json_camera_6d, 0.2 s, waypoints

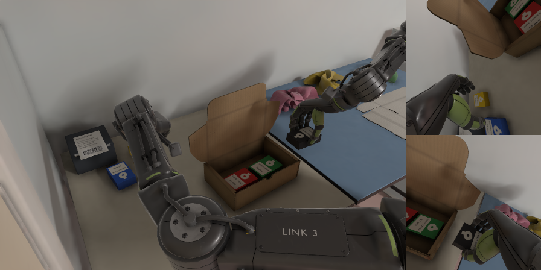R 283 -3 894, -19 85 49, -49 -51 70, 50, tips 16 10 125, 21 75 125, 4 75 125, -13 74 121, -28 74 109. L -140 28 824, -37 58 73, -52 52 -68, 69, tips 15 -4 125, 21 -88 126, 4 -89 125, -12 -89 122, -27 -88 110. Base. Camera 616, -3 -81 -59
{"right": {"position": [0.283, -0.003, 0.894], "rotation": [-0.850, 0.107, -0.515, -0.491, -0.514, 0.703], "gripper": 0.050, "thumb": [0.016, 0.010, 0.125], "index": [0.021, 0.075, 0.125], "middle": [0.004, 0.075, 0.125], "ring": [-0.013, 0.074, 0.121], "little": [-0.028, 0.074, 0.109]}, "left": {"position": [-0.140, 0.028, 0.824], "rotation": [0.767, 0.632, -0.107, -0.522, 0.519, -0.677], "gripper": 0.069, "thumb": [0.015, -0.004, 0.125], "index": [0.021, -0.088, 0.126], "middle": [0.004, -0.089, 0.125], "ring": [-0.012, -0.089, 0.122], "little": [-0.027, -0.088, 0.110]}, "base": [0.000, 0.000, 0.000]}

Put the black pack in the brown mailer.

{"right": {"position": [0.247, 0.014, 0.867], "rotation": [-0.844, 0.120, -0.523, -0.506, -0.503, 0.701], "gripper": 0.035, "thumb": [0.014, 0.025, 0.123], "index": [0.021, 0.068, 0.124], "middle": [0.004, 0.070, 0.124], "ring": [-0.013, 0.073, 0.122], "little": [-0.029, 0.073, 0.109]}, "left": {"position": [-0.140, 0.029, 0.825], "rotation": [0.768, 0.632, -0.107, -0.522, 0.519, -0.677], "gripper": 0.070, "thumb": [0.015, -0.004, 0.125], "index": [0.021, -0.088, 0.126], "middle": [0.004, -0.089, 0.125], "ring": [-0.012, -0.088, 0.122], "little": [-0.028, -0.091, 0.108]}, "base": [0.000, 0.000, 0.000]}
